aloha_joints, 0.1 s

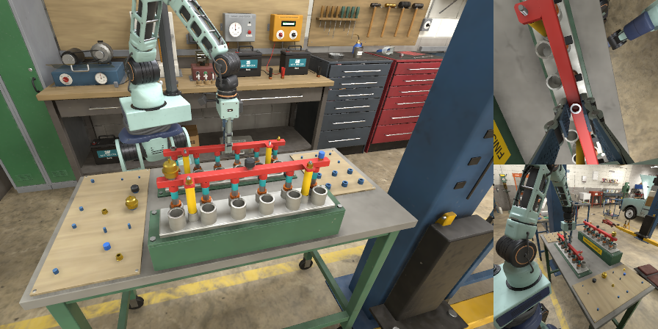R joints -12 26 15 112 -9 44 137, 438 182 128, -1 0 -100, -97 26 0, 21. Torso joints 420. Base. Camera 1176 -174 567, -72 43 -54, 50 87 3
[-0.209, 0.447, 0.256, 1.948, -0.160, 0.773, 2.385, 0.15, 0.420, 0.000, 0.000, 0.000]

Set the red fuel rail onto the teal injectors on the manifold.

[-0.211, 0.455, 0.253, 1.950, -0.162, 0.762, 2.386, 0.00, 0.420, 0.000, 0.000, 0.000]
